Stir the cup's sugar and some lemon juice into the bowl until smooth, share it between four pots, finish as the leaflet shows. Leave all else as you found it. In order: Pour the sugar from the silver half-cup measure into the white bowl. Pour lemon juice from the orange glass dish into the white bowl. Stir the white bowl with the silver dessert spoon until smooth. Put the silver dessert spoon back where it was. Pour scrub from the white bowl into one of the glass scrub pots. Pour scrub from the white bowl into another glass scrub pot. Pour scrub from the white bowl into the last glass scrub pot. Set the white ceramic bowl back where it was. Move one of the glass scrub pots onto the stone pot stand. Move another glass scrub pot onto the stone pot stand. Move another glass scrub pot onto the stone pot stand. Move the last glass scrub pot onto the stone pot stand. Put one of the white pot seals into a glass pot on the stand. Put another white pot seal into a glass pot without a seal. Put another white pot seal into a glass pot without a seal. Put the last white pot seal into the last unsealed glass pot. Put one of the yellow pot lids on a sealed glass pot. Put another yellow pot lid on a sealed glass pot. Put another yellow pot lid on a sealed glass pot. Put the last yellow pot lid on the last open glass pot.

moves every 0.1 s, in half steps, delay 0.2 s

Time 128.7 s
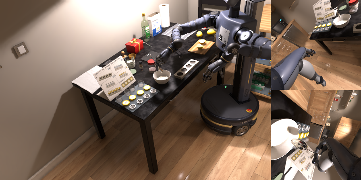C539 R505742622412544516483502401000t518539606i519551608m507545562r490543556l478542551e559728717 L596738553500600500599500510096t515512623i521394624m504394625r487393622l472396602e697705542

hold
hold
hold
hold
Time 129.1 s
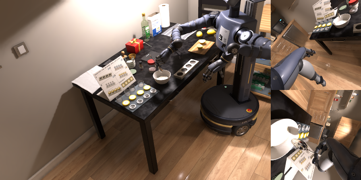C539 R505742622412544516483502401000t518539606i519551608m507545562r490543556l478542551e559728717 L596738553500600500599500510096t515512623i521394624m504394625r487393622l472396602e697705542

hold
hold
hold
hold
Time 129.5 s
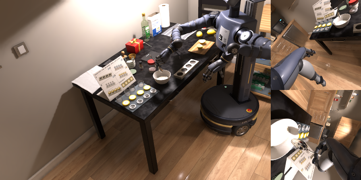C539 R505742622412544516483502401000t518539606i519551608m507545562r490543556l478542551e559728717 L596738553500600500599500510096t515512623i521394624m504394625r487393622l472396602e697705542

hold
hold
hold
hold
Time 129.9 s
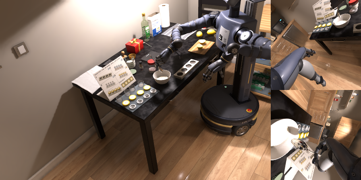C539 R505742622412544516483502401000t518539606i519551608m507545562r490543556l478542551e559728717 L596738553500600500599500510096t515512623i521394624m504394625r487393622l472396602e697705542

hold
hold
hold
hold
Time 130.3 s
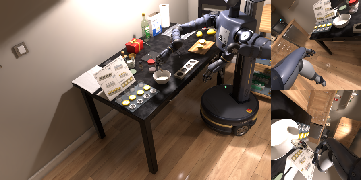C539 R505742622412544516483502401000t518539606i519551608m507545562r490543556l478542551e559728717 L596738553500600500599500510096t515512623i521394624m504394625r487393622l472396602e697705542

hold
hold
hold
hold
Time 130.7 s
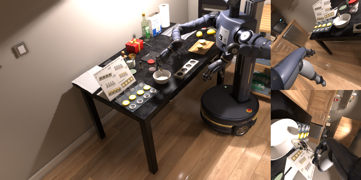C539 R505742622412544516483502401000t518539606i519551608m507545562r490543556l478542551e559728717 L596738553500600500599500510096t515512623i521394624m504394625r487393622l472396602e697705542

hold
hold
hold
hold
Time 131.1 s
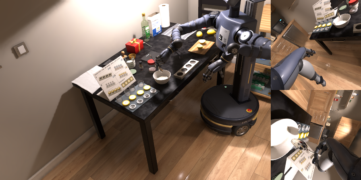C539 R505742622412544516483502401000t518539606i519551608m507545562r490543556l478542551e559728717 L596738553500600500599500510096t515512623i521394624m504394625r487393622l472396602e697705542

hold
hold
Rt503513493
hold
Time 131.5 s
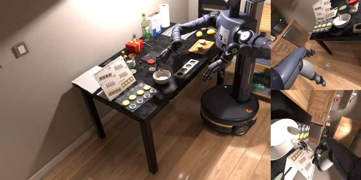C539 R505742622412544516483502401000t518539606i519551608m507545562r490543556l478542551e559728717 L596738553500600500599500510096t515512623i521394624m504394625r487393622l472396602e697705542

hold
hold
hold
hold
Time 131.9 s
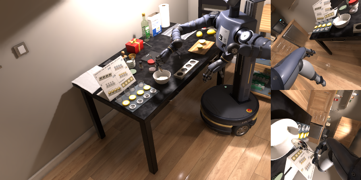C539 R505742622412544516483502401000t518539606i519551608m507545562r490543556l478542551e559728717 L596738553500600500599500510096t515512623i521394624m504394625r487393622l472396602e697705542

hold
hold
hold
hold
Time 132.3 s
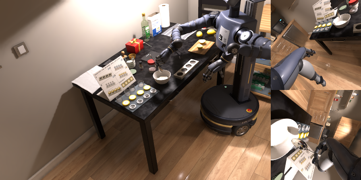C539 R505742622412544516483502401000t518539606i519551608m507545562r490543556l478542551e559728717 L596738553500600500599500510096t515512623i521394624m504394625r487393622l472396602e697705542

hold
hold
hold
hold
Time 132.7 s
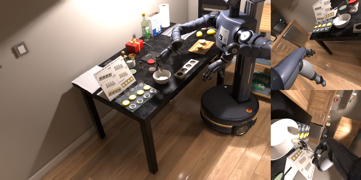C539 R505742622412544516483502401000t518539606i519551608m507545562r490543556l478542551e559728717 L596738553500600500599500510096t515512623i521394624m504394625r487393622l472396602e697705542

hold
hold
hold
hold
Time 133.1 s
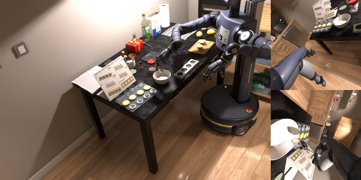C539 R505742622412544516483502401000t518539606i519551608m507545562r490543556l478542551e559728717 L596738553500600500599500510096t515512623i521394624m504394625r487393622l472396602e697705542

hold
R502486524501502496500
R505476550503504489500e492478541
R506478579504504484500e492476562
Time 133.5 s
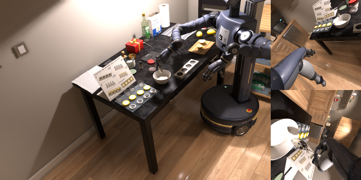C539 R505742622412545516483502401000t518539606i519551608m507545562r490543556l478542551e559728718 L596738553500600500599500510096t515512623i521394624m504394625r487393622l472396602e697705542

R509492597505506480500e496486578
R509500605505508478500e500490579
R509504605507508478500
R509506605507508478500
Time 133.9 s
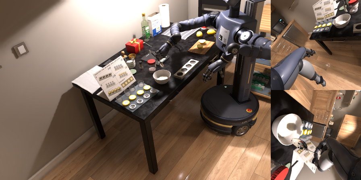C539 R507738637417553520481506402000t518539606i519551608m507545562r490543556l478542551e558724729 L596738553500600500599500510096t515512623i521394624m504394625r487393622l472396602e697705542

R509506605507508478500
R507506606507508478500
R507506606507508478500
R509508605507508478500
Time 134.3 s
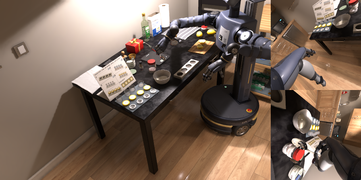C539 R509740660428564526477514404000t518539606i519551608m507545562r490543556l478542551e560723747 L596738553500600500599500510096t515512623i521394624m504394625r487393622l472396602e697705542

R509508605507508478500e530490575
R507506606507508478500e533486570 Le500502500
R507506606507508480500
R509506603507508480500
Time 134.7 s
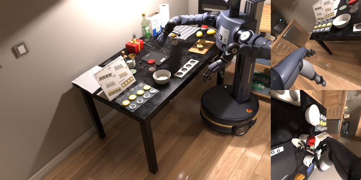C539 R512742683441573533475522406000t518539606i519551608m507545562r490543556l478542551e566722763 L595738553500600500599500510096t515512623i521394624m504394625r487393622l472396602e698704542

R509506603507508478500
R507508604505508478500
R507508606505508478500
R509506603507508478500
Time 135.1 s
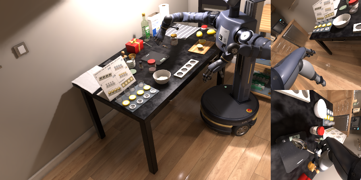C539 R515744709456581540474531409000t518539606i519551608m507545562r490543556l478542551e576720780 L596738553500600500599500510096t515512623i521394624m504394625r487393622l472396602e697705542

R509506603507508478500
R509508603507506480500
R507508606507506480500
R507508606507508478500
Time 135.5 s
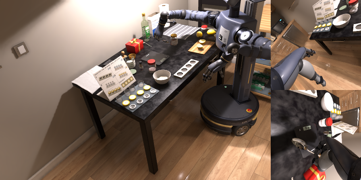C539 R517745729470584545474538411000t518539606i519551608m507545562r490543556l478542551e582719787 L596738553500600500599500510096t515512623i521394624m504394625r487393622l472396602e697705542

R507508604507508478500
R509508603507508480500e522488519
R509508603507508480500
R509508605507508480500
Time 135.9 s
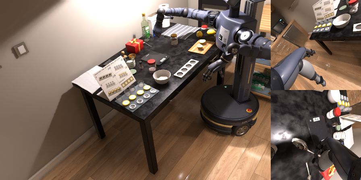C539 R519747753486586549476546414000t518539606i519551608m507545562r490543556l478542551e589718793 L596738553500600500599500510096t515512623i521394624m504394625r487393622l472396602e697705542

R509514603507506480500
R507528597505506480500
R506546592506506482500
R505560583506506484500
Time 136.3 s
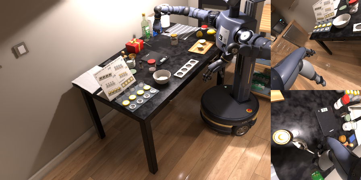C539 R522750775502584554479553418000t518539606i519551608m507545562r490543556l478542551e593717796 L596738553500600500599500510096t515512623i521394624m504394625r487393622l472396602e697705542

R506568579506506484500
R505572575506504484500
R504574571505504486500
R504572555504504491500
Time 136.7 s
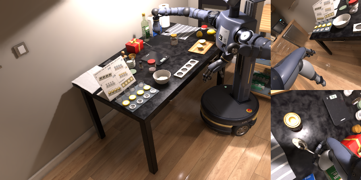C539 R524762794516581556483558420000t518539606i519551608m507545562r490543556l478542551e594719796 L596738553500600500599500510096t515512623i521394624m504394625r487393622l472396602e697705542

R503566536502502493500
R503550518
R501534504
R500516500
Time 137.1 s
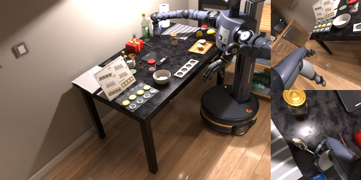C539 R525777807525578557486561422000t518539606i519551608m507545562r490543556l478542551e591723794 L596738553500600500599500510096t515512623i521394624m504394625r487393622l472396602e697705542

hold
hold
hold
hold
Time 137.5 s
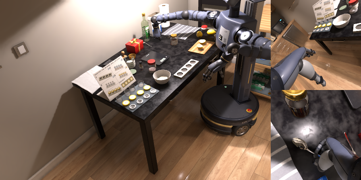C539 R526782807525578557486561422000t518539606i519551608m507545562r490543556l478542551e591725793 L596738553500600500599500510096t515512623i521394624m504394625r487393622l472396602e697705542

hold
Rt501506497i501493496
Rt499500500i500499500
Rt500498500i500501500
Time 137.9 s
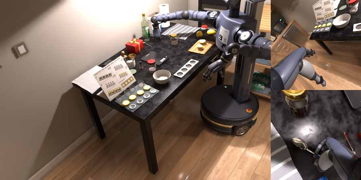C539 R526782807524578557486561422000t518539606i519551608m507545562r490543556l478542551e591725794 L596738553500600500599500510096t515512623i521394624m504394625r487393622l472396602e697705542

Rt500498499i500503500
Rt501497499i500504499
Rt500493499i499510499m500499503r500499502l500499501
Rt499489500i498514499m500498507r500500504l501498505
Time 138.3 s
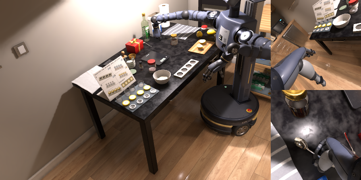C539 R526782807524578557486561422000t518537606i519553608m507545562r490543556l478542551e591725794 L596738553500600500599500510096t515512623i521394624m504394625r487393622l472396602e697705542

Rt499492501i498510500m500498507r500498506l500499503
Rt500497501i499504500m500499507r500499503l501499505
Rm500500505r500500502l501499504
Rt500501500i500501501m500500504r500500502
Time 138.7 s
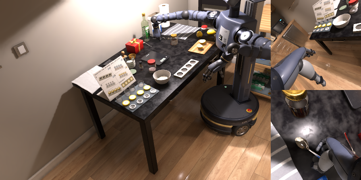C539 R526782807524578557486561422012t517527606i518564607m507543568r490542560l478540555e591725794 L596738553500600500599500510096t515512623i521394624m504394625r487393622l472396602e697705542

Rl500499502
R500500500i500502501r500500502l500500502
R499498498r500500502
R499494496
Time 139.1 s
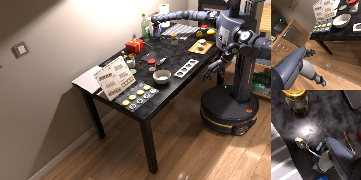C539 R526782807524578557486561422011t517528606i518565608m507543573r490541563l479539558e591725794 L596738553500600500599500510096t515512623i521394624m504394625r487393622l472396602e697705542

R498488494
R499480496r500499501e502488501
R501470498i500499500e503484503
R502460499
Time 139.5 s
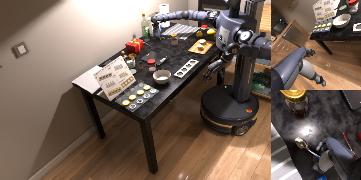C539 R525780807524578557486561422012t517528606i518567608m507543574r490541565l478539560e591724794 L596738553500600500599500510096t515512623i521394624m504394625r487393622l472396602e697705542

R501452502
R500454506
R502464506
R501478502
